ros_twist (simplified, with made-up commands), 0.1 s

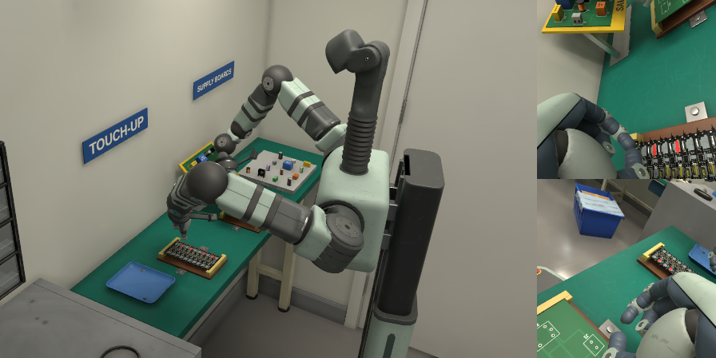R 374 -265 59, -40 2 -92, 6 100 0, 4, tips 14 27 91, 15 51 92, 5 37 62, -8 34 55. L 488 -62 63, -1 0 -100, -33 94 1, 0, tips 15 -32 91, 16 -44 92, 5 -36 57, -8 -35 50. Base. Camera 89 1257 1049, 11 -86 -49, -98 -18 8

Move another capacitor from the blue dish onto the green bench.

right_twist: {linear: {x: 0.000, y: 0.000, z: 0.000}, angular: {x: 0.00, y: 0.00, z: 0.00}}
right_gripper: {position: 0.005}
right_thumb: {thumb_x: 0.000, thumb_y: 0.000, thumb_z: 0.000}
right_index: {index_x: 0.000, index_y: 0.000, index_z: 0.000}
right_middle: {middle_x: 0.000, middle_y: 0.000, middle_z: 0.000}
right_ring: {ring_x: 0.000, ring_y: 0.000, ring_z: 0.000}
left_twist: {linear: {x: -0.010, y: -0.080, z: -0.028}, angular: {x: -0.03, y: 0.03, z: 0.68}}
left_gripper: {position: 0.000}
left_thumb: {thumb_x: 0.000, thumb_y: 0.000, thumb_z: 0.000}
left_index: {index_x: 0.000, index_y: 0.000, index_z: 0.000}
left_middle: {middle_x: 0.000, middle_y: 0.000, middle_z: 0.000}
left_ring: {ring_x: 0.000, ring_y: 0.000, ring_z: 0.000}
cmd_vel: {linear: {x: 0.000, y: 0.000}, angular: {z: 0.00}}
